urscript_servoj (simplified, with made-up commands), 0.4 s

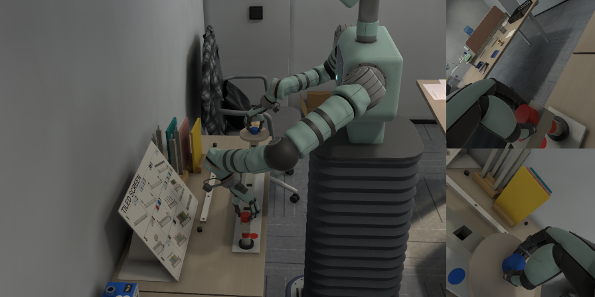R joints 1 51 -29 122 38 -78 75, 364 -281 143, 0 1 -100, 100 -8 0, 24, tips 14 20 104, 18 56 105, 4 57 105. L joints 53 48 -76 81 131 -124 -113, 364 290 130, 0 -1 -100, 94 -34 0, 24, tips 12 -20 104, 18 -57 105, 4 -56 105. Torso joints 414. Base. Camera 253 1640 1146, 11 -86 -49, -99 -10 -4
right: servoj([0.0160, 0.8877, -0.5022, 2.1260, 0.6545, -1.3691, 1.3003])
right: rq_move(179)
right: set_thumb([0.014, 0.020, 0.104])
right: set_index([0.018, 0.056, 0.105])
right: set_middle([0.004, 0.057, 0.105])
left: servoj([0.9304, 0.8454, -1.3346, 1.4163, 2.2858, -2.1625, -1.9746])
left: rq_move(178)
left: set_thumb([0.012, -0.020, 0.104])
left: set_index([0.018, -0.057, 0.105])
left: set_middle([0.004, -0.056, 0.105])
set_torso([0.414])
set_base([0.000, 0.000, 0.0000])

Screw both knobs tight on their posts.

right: servoj([0.0059, 0.4179, -0.3591, 2.0680, 0.4868, -2.0720, 1.8909])
right: rq_move(225)
right: set_thumb([0.014, 0.040, 0.098])
right: set_index([0.017, 0.042, 0.101])
right: set_middle([0.004, 0.049, 0.102])
left: servoj([0.9033, 0.8409, -1.3632, 1.6476, 1.9864, -2.3319, -2.2978])
left: rq_move(226)
left: set_thumb([0.014, -0.039, 0.098])
left: set_index([0.017, -0.042, 0.100])
left: set_middle([0.004, -0.049, 0.102])
